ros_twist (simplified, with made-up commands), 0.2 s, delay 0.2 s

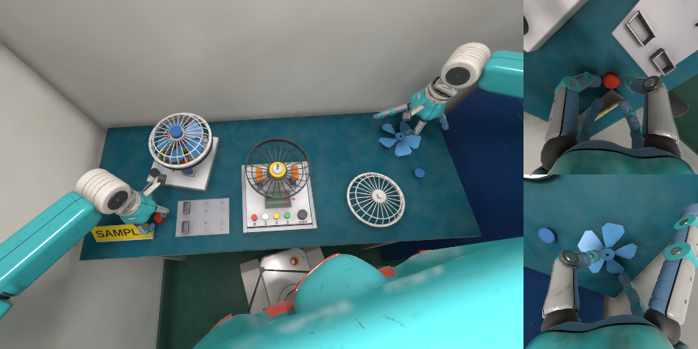R 431 -420 93, 0 0 -100, 88 -47 0, 40, tips 0 -27 123, 96 0 109, 0 26 123, -96 0 108. L 395 347 48, 0 1 -100, -23 -97 -1, 39, tips 0 26 123, 26 0 123, 0 -26 123, -27 0 123. Base. Camera 168 91 694, 37 -9 -93, -29 -96 -2

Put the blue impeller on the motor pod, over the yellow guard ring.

right_twist: {linear: {x: 0.001, y: -0.004, z: -0.059}, angular: {x: 0.00, y: 0.00, z: 0.00}}
right_gripper: {position: 0.040}
right_thumb: {thumb_x: 0.000, thumb_y: 0.000, thumb_z: 0.000}
right_index: {index_x: 0.000, index_y: 0.000, index_z: 0.000}
right_middle: {middle_x: 0.000, middle_y: 0.000, middle_z: 0.000}
right_ring: {ring_x: 0.000, ring_y: 0.000, ring_z: 0.000}
left_twist: {linear: {x: 0.000, y: 0.000, z: 0.000}, angular: {x: 0.00, y: 0.00, z: 0.00}}
left_gripper: {position: 0.040}
left_thumb: {thumb_x: 0.000, thumb_y: 0.000, thumb_z: 0.000}
left_index: {index_x: 0.000, index_y: 0.000, index_z: 0.000}
left_middle: {middle_x: 0.000, middle_y: 0.000, middle_z: 0.000}
left_ring: {ring_x: 0.000, ring_y: 0.000, ring_z: 0.000}
cmd_vel: {linear: {x: 0.000, y: 0.000}, angular: {z: 0.00}}
